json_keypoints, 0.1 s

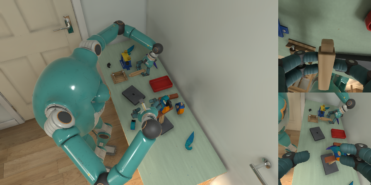R 398 -74 397, -21 79 -58, 84 45 30, 49, tips 0 -34 131, 12 33 132, -12 33 132. L 296 404 88, -47 -18 -86, 65 -73 -20, 18, tips 0 20 129, 12 -16 130, -12 -16 130. Base. Camera 465 -626 1249, -10 59 -80, 99 16 -1
{"right": {"points": [422.8, -168.8, 466.9, 368.3, -89.7, 387.0, 426.7, -58.9, 407.7], "thumb": [0.0, -33.7, 130.8], "index": [11.5, 32.5, 131.7], "middle": [-11.5, 32.6, 131.7]}, "left": {"points": [352.1, 425.5, 191.2, 308.1, 389.7, 83.8, 283.2, 417.9, 91.4], "thumb": [0.0, 19.8, 128.9], "index": [11.5, -15.6, 129.8], "middle": [-11.5, -15.8, 129.9]}, "base": [0.0, 0.0, 0.000]}

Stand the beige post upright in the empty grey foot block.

{"right": {"points": [422.7, -168.8, 466.9, 367.9, -89.9, 386.9, 426.9, -58.8, 407.8], "thumb": [0.0, -34.0, 131.4], "index": [11.5, 33.3, 131.8], "middle": [-11.5, 33.3, 131.8]}, "left": {"points": [355.2, 419.5, 192.2, 302.1, 386.5, 89.1, 284.5, 400.0, 96.5], "thumb": [0.0, 6.1, 121.5], "index": [11.5, -4.6, 124.6], "middle": [-11.5, -4.8, 124.7]}, "base": [-0.1, -0.1, 0.000]}
